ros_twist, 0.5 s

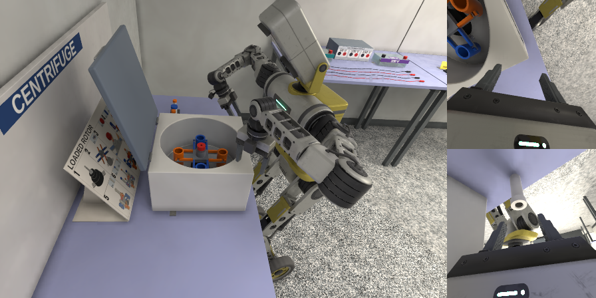R 138 -293 880, -46 37 -81, -62 -78 0, 66. L 289 160 1002, 0 0 -100, -57 82 0, 80. Base. Camera 644 703 1585, -32 -70 -64, -94 34 10

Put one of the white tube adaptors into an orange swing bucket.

right_twist: {linear: {x: 0.000, y: 0.000, z: -0.075}, angular: {x: 0.00, y: 0.00, z: 0.00}}
right_gripper: {position: 0.066}
left_twist: {linear: {x: 0.000, y: 0.000, z: 0.000}, angular: {x: 0.00, y: 0.00, z: 0.00}}
left_gripper: {position: 0.080}
cmd_vel: {linear: {x: 0.000, y: 0.000}, angular: {z: 0.000}}
